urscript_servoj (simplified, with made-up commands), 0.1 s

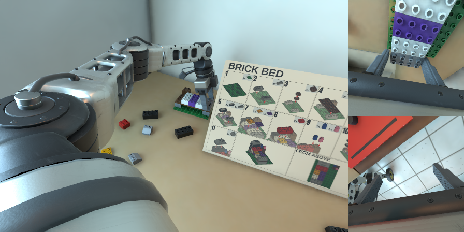R joints 91 1 82 87 89 98 92, 378 -530 184, 0 0 -100, 0 -100 0, 110. L joints 78 55 -87 49 103 -75 110, 541 456 53, 13 -22 -97, 88 48 1, 69. Torso joints 347. Base. Head 54 40. Camera 89 69 469, 44 62 -65, 81 -58 0
right: servoj([1.5933, 0.0140, 1.4231, 1.5148, 1.5564, 1.7190, 1.6090])
right: rq_move(0)
left: servoj([1.3633, 0.9550, -1.5185, 0.8589, 1.7993, -1.3057, 1.9151])
left: rq_move(94)
set_torso([0.347])
set_base([0.000, 0.000, 0.0000])
set_head([0.9509, 0.7052])

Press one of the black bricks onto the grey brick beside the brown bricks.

right: servoj([1.5929, 0.0139, 1.4233, 1.5163, 1.5567, 1.7188, 1.6078])
left: servoj([1.3991, 0.9821, -1.5140, 0.8965, 1.7812, -1.3481, 1.9247])
left: rq_move(76)
set_base([0.000, 0.000, -0.0002])
